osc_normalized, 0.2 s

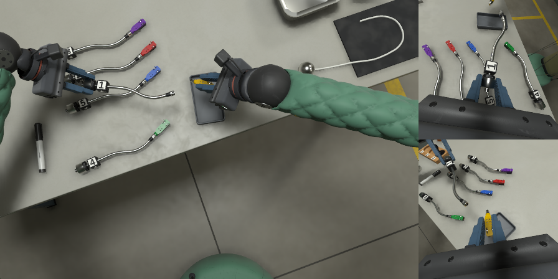R 823 -90 940, 41 58 -71, 82 -58 0, 15. L 884 189 936, -20 -59 -78, -95 31 1, 27. Camera 560 -40 1783, 14 -4 -99, -23 -97 0

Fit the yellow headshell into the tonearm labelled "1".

[-0.009, 0.002, 0.023, 0.094, -0.054, 0.312, 0.82, 0.032, 0.006, 0.028, 0.001, -0.006, -0.037, 1.00]
